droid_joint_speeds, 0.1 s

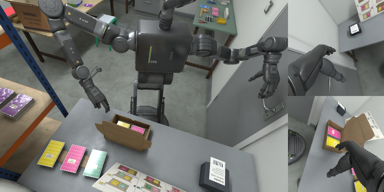R joints 7 118 -55 137 -27 5 91, 228 -340 948, 5 -3 -100, 64 77 1, 95, tips 15 -8 124, 24 102 125, 7 102 125, -10 40 66, -21 39 60. L joints -36 58 83 125 87 -102 3, 227 501 1145, 0 0 -100, -100 0 0, 96, tips 15 12 123, 21 -106 124, 4 -106 125, -13 -107 122, -28 -104 102. Torso joints 360. Base. Camera 728 -153 1689, -61 8 -79, 3 100 8

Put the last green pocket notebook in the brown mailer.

[-0.01, 0.00, 0.01, 0.01, 0.00, -0.01, 0.00, 0.01, 0.000, 0.000, 0.000, 0.000, 0.000, 0.000, 0.000, 0.000, 0.000, 0.000, 0.000, 0.000, 0.000, 0.000, 0.000, 0.00, 0.00, 0.00, -0.01, 0.00, 0.00, -0.01, 0.00, 0.000, 0.000, 0.000, 0.000, 0.000, 0.000, 0.000, 0.000, 0.000, 0.000, 0.000, 0.000, 0.000, 0.000, 0.000, 0.000, -0.007, -0.137, -0.56]
